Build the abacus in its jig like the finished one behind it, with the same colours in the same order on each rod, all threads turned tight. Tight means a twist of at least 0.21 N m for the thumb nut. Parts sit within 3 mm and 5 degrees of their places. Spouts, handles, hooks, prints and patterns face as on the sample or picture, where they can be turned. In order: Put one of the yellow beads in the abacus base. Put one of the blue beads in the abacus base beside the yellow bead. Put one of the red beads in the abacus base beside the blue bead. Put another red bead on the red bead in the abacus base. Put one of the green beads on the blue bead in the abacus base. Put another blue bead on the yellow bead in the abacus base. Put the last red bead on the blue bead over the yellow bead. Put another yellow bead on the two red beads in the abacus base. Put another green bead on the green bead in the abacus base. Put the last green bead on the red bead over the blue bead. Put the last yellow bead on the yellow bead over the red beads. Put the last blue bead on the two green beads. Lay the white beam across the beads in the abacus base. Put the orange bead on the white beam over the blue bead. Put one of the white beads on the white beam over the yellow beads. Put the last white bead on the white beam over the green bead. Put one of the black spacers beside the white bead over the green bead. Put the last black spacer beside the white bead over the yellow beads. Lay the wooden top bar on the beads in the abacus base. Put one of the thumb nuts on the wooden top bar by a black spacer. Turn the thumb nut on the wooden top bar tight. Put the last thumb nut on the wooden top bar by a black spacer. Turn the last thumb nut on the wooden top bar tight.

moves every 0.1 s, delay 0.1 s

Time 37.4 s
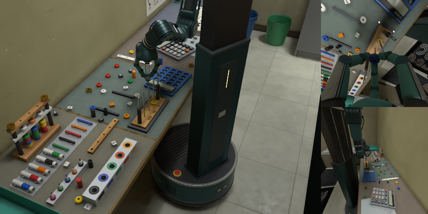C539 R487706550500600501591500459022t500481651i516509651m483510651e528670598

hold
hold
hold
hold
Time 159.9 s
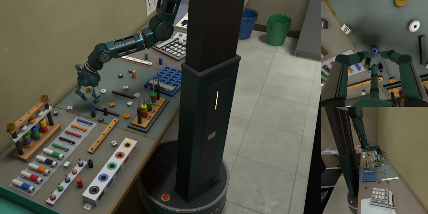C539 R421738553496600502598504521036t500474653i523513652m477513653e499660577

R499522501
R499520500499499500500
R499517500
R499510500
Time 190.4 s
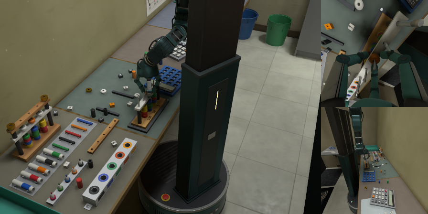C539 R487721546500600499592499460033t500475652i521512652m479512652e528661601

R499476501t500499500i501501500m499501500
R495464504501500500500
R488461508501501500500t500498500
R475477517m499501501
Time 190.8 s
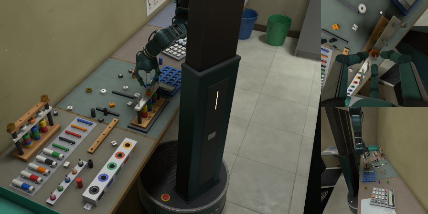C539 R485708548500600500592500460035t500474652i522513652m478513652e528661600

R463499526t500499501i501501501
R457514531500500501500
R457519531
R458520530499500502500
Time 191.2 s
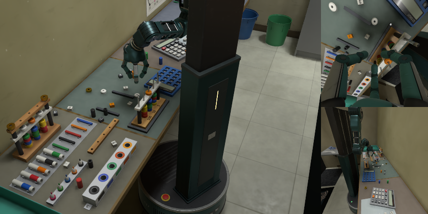C539 R469710559500600500591499460037t500473653i523514653m477513653e534661596

R457520530
R457521530499500502500
R457522530500500502500
R457522530500500503500
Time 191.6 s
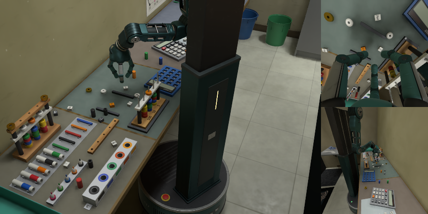C539 R452719571499600498591500460037t500473653i523514653m477513653e530662588

R457522530
R459525529
R462527527500500501500
R471528520
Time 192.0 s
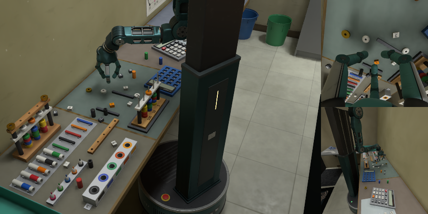C539 R435728583498600498591501460037t500473653i523514653m477513653e517663584

R481526513
R491517506
hold
hold
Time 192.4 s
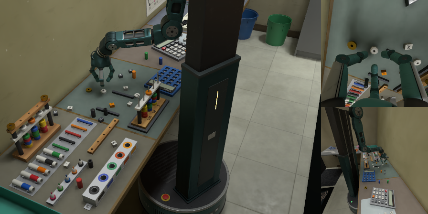C539 R429735586497600498591502460037t500473653i523514653m477513653e511662584

hold
hold
hold
R499510499
R499521498499500500500
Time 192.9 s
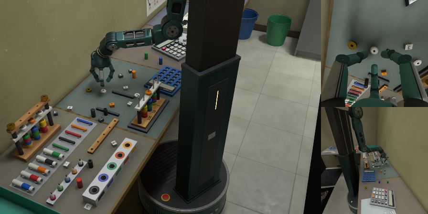C539 R429735586497600498591502460037t500473653i523514653m477513653e511662584

R499525498
R500523498
R500521499
R499518499
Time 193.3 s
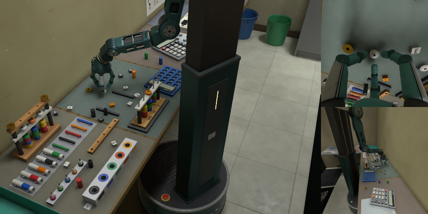C539 R429745585497600497591502460037t500473653i523514653m477513653e507662583

R500511500
hold
hold
R500501500t500504500i498499500m503498500
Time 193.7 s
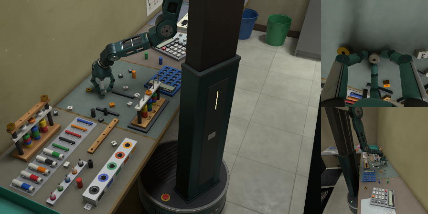C539 R429749585497600497591502460037t500473653i523513652m477513653e506661583

Rt500506500i496497500m505497500
hold
Rt500505500m505497500
Ri496498500
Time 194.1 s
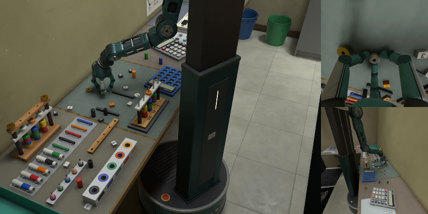C539 R429749585497600497591502460028t500479653i520512652m481511653e506661583

Rt500503499i497498499m504498499
Rt500508496i491495496m510494495
Rt500512494i485492492m515491491
Rt500511495i486492493m514492492
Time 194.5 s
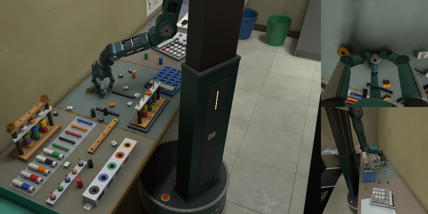C539 R429749585497600497591502460023t500481652i519511652m483510653e506661583

Rm514492492
Rt500512494i484491492m516491491
Rt500513494
hold
R500498500
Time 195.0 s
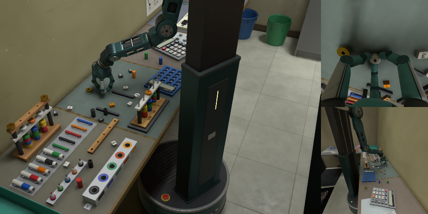C539 R429749585497600497591502460022t500482652i518510651m484509652e506661583

R500487501
R502475500
R507462495
R514457488
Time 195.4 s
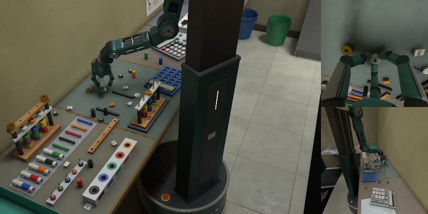C539 R430742585497600497591502459022t500482652i518510651m484509652e511662584

R523460478
R531468470
R536473466
R537476465501500499500
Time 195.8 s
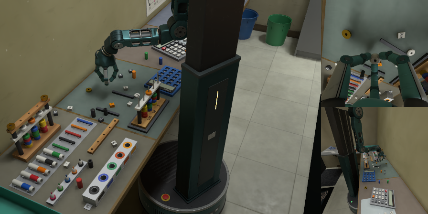C539 R440727576496600497591502460022t500482652i518510651m484509652e524663585

R537478464501500498500
R537478464
R537478463500500498500
R537479463
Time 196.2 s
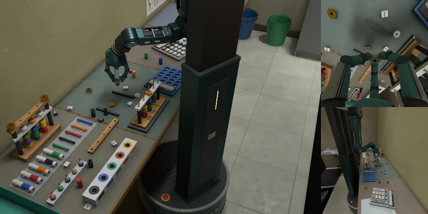C539 R455717561497600499591502460022t500482652i518510651m484509652e529662590

R537480463501500498500
R538480463
R538481462
R536485464
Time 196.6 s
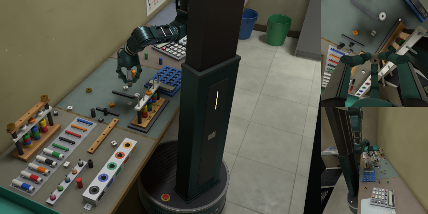C539 R471709547499600500592501460022t500482652i518510651m484509652e526662591

R530495470
R522505478
R512507487
R504503495500500499500
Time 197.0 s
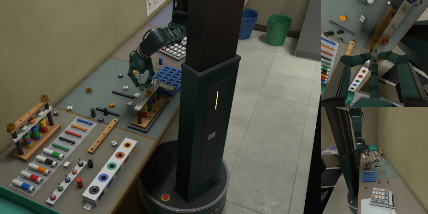C539 R482707536499600500592501460022t500482652i518510651m484509652e523663589

hold
hold
hold
R499505500500500499500
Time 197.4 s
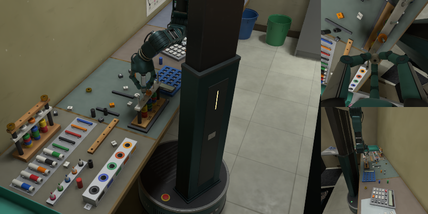C539 R482708535500600500592500460022t500482652i518510651m484509652e523663588

R498510499
R498511499
R499511500
R500515501
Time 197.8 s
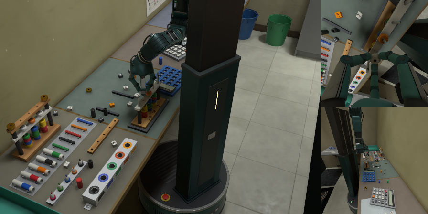C539 R482711535501600500592499460022t500482652i518510651m484509652e523663588

R500520501
R500521500
R500518500
R500511500
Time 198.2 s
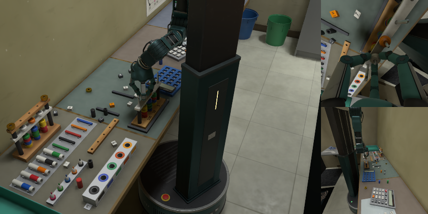C539 R482719535501600500592500460022t500482652i518510651m484509652e523663589

hold
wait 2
Rt500506497i492495496m509495496
Rt500501500i499500500m501500500
Rt500499500i501500500m499500500
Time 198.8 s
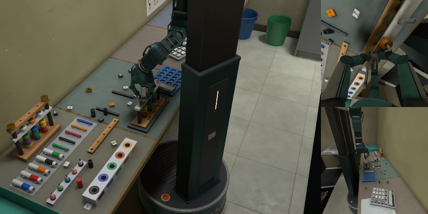C539 R482721535500600500592500460022t500482652i518510652m484509652e523663589

Rt500498500i501501500m499501500
Rt500498500i502501500m498501500
Rt500497500i502501500m498501500
Rt500495500i504503500m495503500
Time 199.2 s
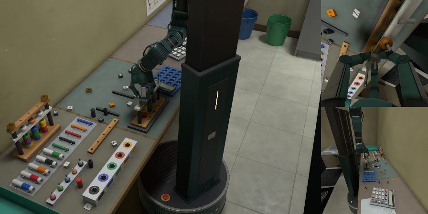C539 R482721535500600500592500460027t500479652i520512652m482511652e523663589

Rt500495500i503502500m495503500
Rt500496500i501501500
Rm498501500
hold
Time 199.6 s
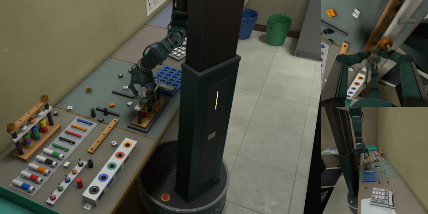C539 R482721535500600500592500460036t500474652i523513652m477513652e523663589

hold
R500492500
R500479500
R499465505500501500500
R497457514500502500500
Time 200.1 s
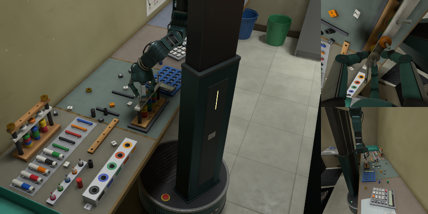C539 R482715535500600500591500460036t500473652i523513652m477513652e523663589

R495461528500505500500
R492475544501507500500
R489489556501509501500
R488496560501510502500
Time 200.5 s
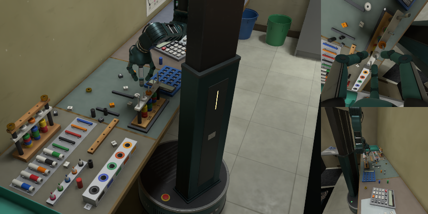C539 R479702548500600500588500453037t500473652i523513652m477513652e529662596

R489498560501510502500
R488499559501510503500
R488500559501510503500
R488501559502510503500
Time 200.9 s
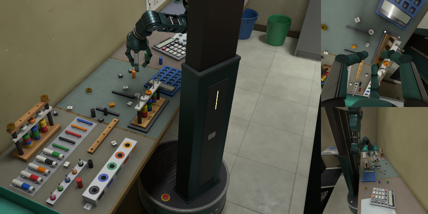C539 R474701573498600500580502441037t500473652i523513652m477513652e544659598

R488501559502510503500
R487500560501510503500
R487500560501510503500
R487501560501510502500
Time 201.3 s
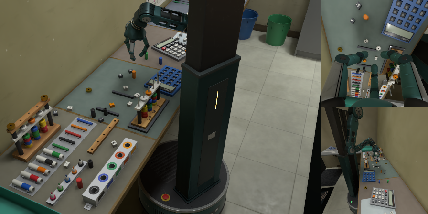C539 R469701597495600501571505430037t500473652i523513652m477513652e548658583

R488501556501509501500
R490500547500508501500
R493500532500505501500
R497500516
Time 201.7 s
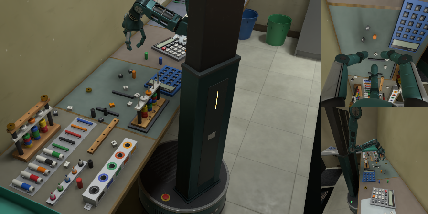C539 R464701618493600502562505422037t500473652i523513652m477513652e537661577

hold
hold
hold
hold
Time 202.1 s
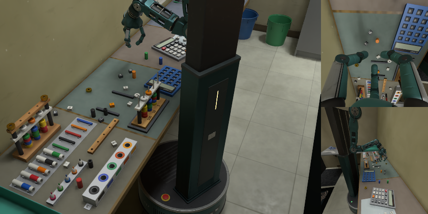C539 R464701620493600502562506421037t500473652i523513652m477513652e536661577

hold
B493500504
B480500512
B465499522
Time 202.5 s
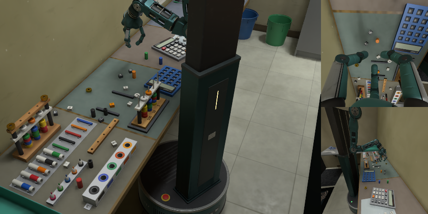C539 R464701619493600502562506422037t500473652i523513652m477513652e538661574

R503498495 B453499530
B443498534
B437498537
B435498540
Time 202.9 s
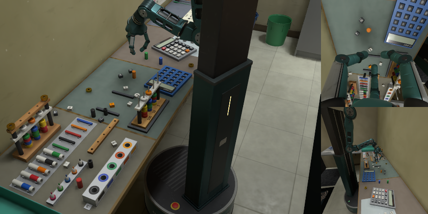C539 R474701597493600502568506427037t500473652i523513652m477513652e552661558

B436498538
B441498536
B451498530
B463499523
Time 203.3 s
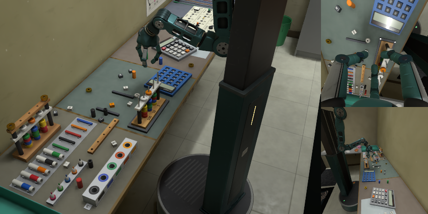C539 R488701571493600501576506435037t500473652i523513652m477513652e569661542

B476499513
B489500507
B495500513
B493499529
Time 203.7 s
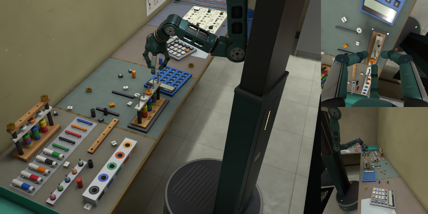C539 R494701562492600501578507438037t500473652i523513652m477513652e574661538

B486499548
B482499560
R503498496 B480499563
B481499560
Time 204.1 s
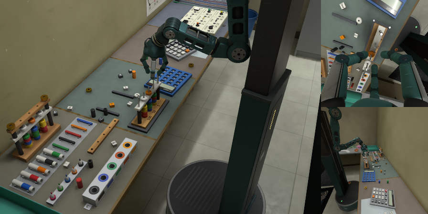C539 R494701548493600500586506449037t500473652i523513652m477513652e578661534

B484499549
B490499532
hold
R499501502
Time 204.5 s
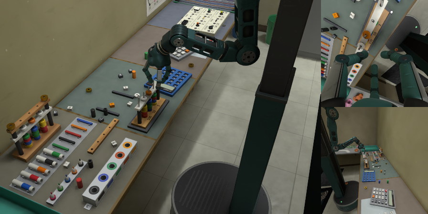C539 R497701535493600499592506461037t500473652i523513652m477513652e581661532

hold
hold
hold
B500500500
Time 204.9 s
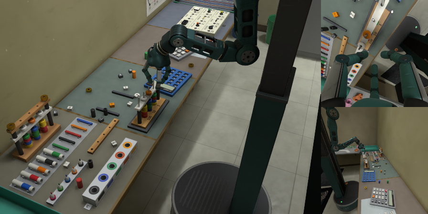C539 R497701535493600499592506460037t500473652i523513652m477513652e581661532

hold
hold
R491504510500501500500
R483508522500503500500
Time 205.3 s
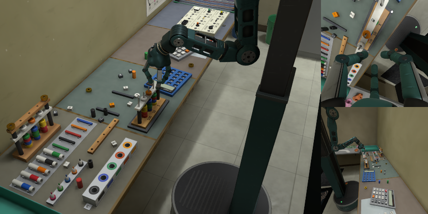C539 R497701536493600499592506460037t500473652i523513652m477513652e580661532

R474512534499505500500
R469516541499506500500
R469521545499507500500
R472526545499507499500
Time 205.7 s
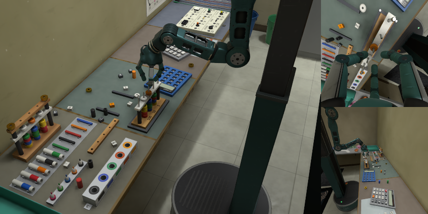C539 R485707550493600498588505454037t500473652i523513652m477513652e567663531

R477531544498507499500
R480535543498507500500
R484539541499507500500
R486541537500506500500
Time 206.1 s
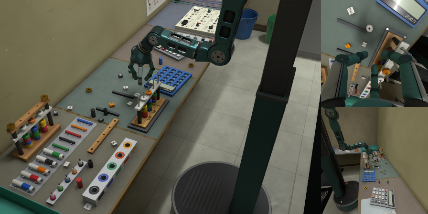C539 R476720568494600495583502445037t500473652i523513652m477513652e553662536

R490538528
R494532517
R497519507
R499507502
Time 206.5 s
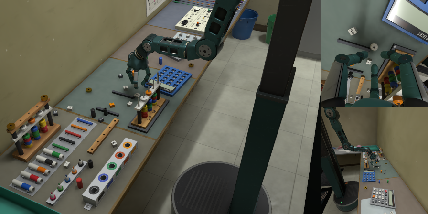C539 R472734578494600495581502442037t500473652i523513652m477513652e546660541

hold
hold
hold
hold
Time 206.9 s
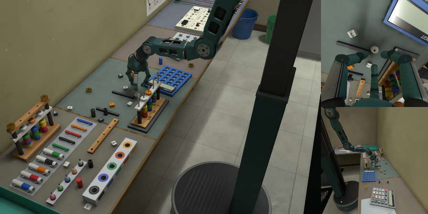C539 R472735578494600496581502442037t500473652i523513652m477513652e546660541

R500510499
R500520499
R500525499500501500500
R499523500
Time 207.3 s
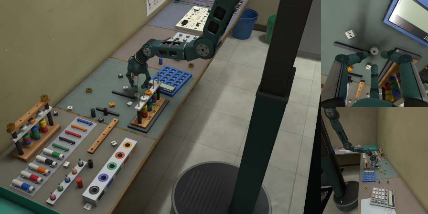C539 R472740578494600496581502442037t500473652i523513652m477513652e544660542

R499521499
R498517499
R500510499
R500503500
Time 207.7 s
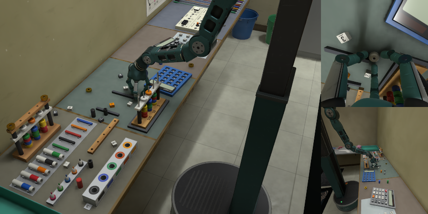C539 R472748578494600495581502441037t500473652i523513652m477513652e540659543

hold
hold
R500501500
hold
hold
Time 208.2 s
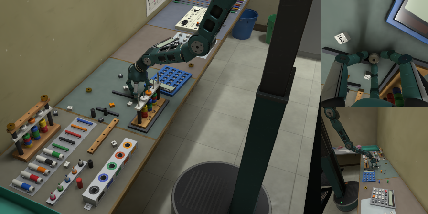C539 R472749578494600496581502441036t500473652i523513652m477513652e540658544

R500501500i501500501
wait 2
Rt500502500i499499501m502499500
Rt500505500i496498500m504498500
hold
Rt500505500i496497500m504498500
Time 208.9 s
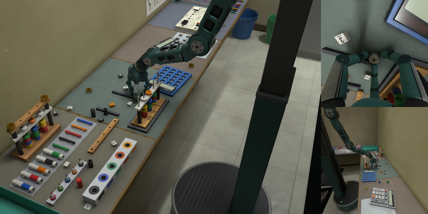C539 R472749578494600496581502441032t500476652i521512652m479512652e540658544

Rt500504500i496498500m504498500
Rt500502499i497499499m503498499
Rt500507497i491495496m510495496
Rt500512494i485491492m516491491
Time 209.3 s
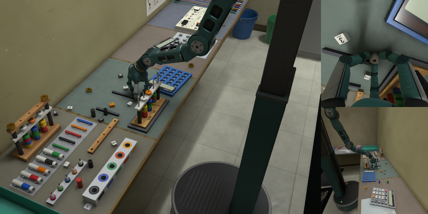C539 R472749578494600496581502441026t500479652i518510652m481511653e540658544

Rt500513494i484491491m517490490
Rm516491491
hold
hold
